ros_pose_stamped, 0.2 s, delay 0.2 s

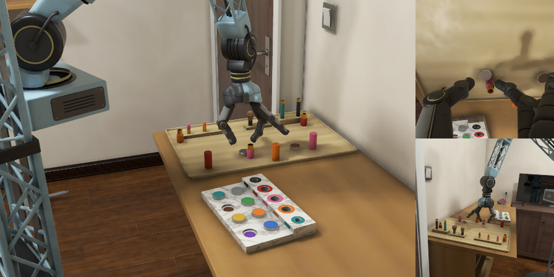R 577 -181 68, -2 -7 -100, 88 -48 2, 43, tips 0 -34 176, 30 124 157, 0 32 178, -30 124 157. Camera -374 -1220 690, 56 72 -41, 78 -63 -4
pose: {position: {x: 0.5772, y: -0.1806, z: 0.0675}, orientation: {x: 0.860, y: 0.509, z: -0.026, w: 0.025}}
gripper: {position: 0.0428}
thumb: {thumb_x: 0.0000, thumb_y: -0.0341, thumb_z: 0.1757}
index: {index_x: 0.0303, index_y: 0.1242, index_z: 0.1573}
middle: {middle_x: 0.0000, middle_y: 0.0320, middle_z: 0.1782}
ring: {ring_x: -0.0303, ring_y: 0.1244, ring_z: 0.1574}

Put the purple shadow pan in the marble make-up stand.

pose: {position: {x: 0.5799, y: -0.1793, z: 0.0552}, orientation: {x: 0.855, y: 0.516, z: -0.026, w: 0.027}}
gripper: {position: 0.0430}
thumb: {thumb_x: 0.0000, thumb_y: -0.0342, thumb_z: 0.1757}
index: {index_x: 0.0303, index_y: 0.1245, index_z: 0.1570}
middle: {middle_x: 0.0000, middle_y: 0.0322, middle_z: 0.1782}
ring: {ring_x: -0.0303, ring_y: 0.1250, ring_z: 0.1565}
